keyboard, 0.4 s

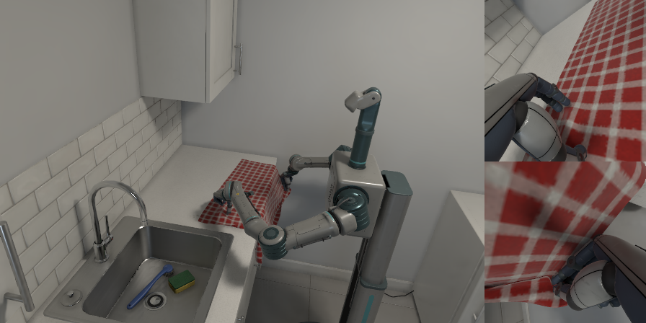R 323 1093 1757, 19 97 -12, -50 20 85, 0, tips 17 43 122, 26 49 119, 7 49 124, -8 28 65, -17 31 56. L -30 951 1343, -4 99 14, 39 15 -91, 60, tips 15 -10 122, 24 -85 123, 7 -85 123, -8 -32 78, -18 -32 70. Camera 1881, 2 47 88, 100 -5 0

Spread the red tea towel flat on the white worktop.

-
